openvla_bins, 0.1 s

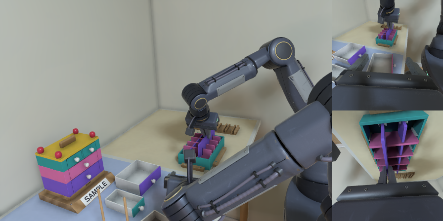R 157 93 991, 29 62 73, -89 -11 44, 4. L 78 183 686, 19 0 98, 98 9 -19, 110. Base. Camera 530, -6 -94 -34

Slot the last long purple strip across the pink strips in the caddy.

128 132 129 128 128 128 0 128 128 128 128 128 128 254 128 128 128
